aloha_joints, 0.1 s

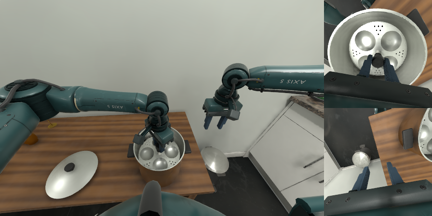R joints 120 55 -118 117 -76 80 -121, 402 -236 222, 1 1 -100, 4 100 1, 46. L joints 94 14 -97 106 -88 83 -145, 366 -13 159, 0 -1 -100, 84 55 0, 30. Torso joints 410. Base. Camera 115 -6 551, 79 -6 -62, -7 -100 0
[1.635, 0.251, -1.692, 1.856, -1.540, 1.447, -2.535, 0.27, 2.098, 0.968, -2.051, 2.041, -1.327, 1.402, -2.120, 0.41, 0.410, 0.000, 0.000, 0.000]

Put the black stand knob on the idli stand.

[1.634, 0.250, -1.693, 1.857, -1.541, 1.446, -2.549, 0.00, 2.098, 0.969, -2.051, 2.042, -1.327, 1.402, -2.119, 0.41, 0.410, 0.000, 0.000, 0.000]
